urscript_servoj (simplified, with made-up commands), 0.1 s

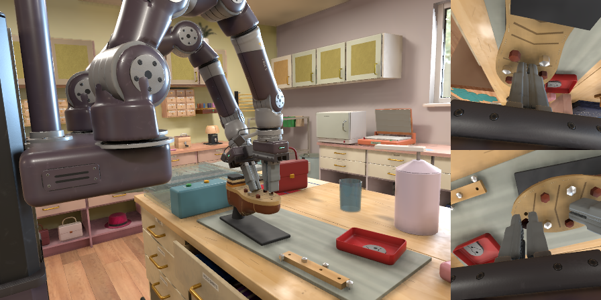R joints -13 23 44 84 0 28 17, 433 -105 964, 1 0 -100, 7 100 0, 10. L joints -15 43 25 90 65 34 -139, 439 -26 945, -4 -51 -86, 100 -8 0, 2. Torso joints 809. Base. Camera -96 -712 1178, 53 83 -14, 84 -54 -5
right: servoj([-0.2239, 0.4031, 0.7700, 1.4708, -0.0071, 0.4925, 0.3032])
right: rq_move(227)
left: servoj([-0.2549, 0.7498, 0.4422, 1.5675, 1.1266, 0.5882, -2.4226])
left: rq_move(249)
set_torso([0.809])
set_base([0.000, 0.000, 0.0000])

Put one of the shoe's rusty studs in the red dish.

right: servoj([-0.1736, 0.4211, 0.7459, 1.4413, -0.0049, 0.5272, 0.2244])
right: rq_move(255)
left: servoj([-0.2601, 0.7752, 0.4471, 1.5507, 1.1315, 0.5768, -2.4260])
left: rq_move(238)
set_torso([0.808])
set_base([0.000, 0.000, 0.0001])
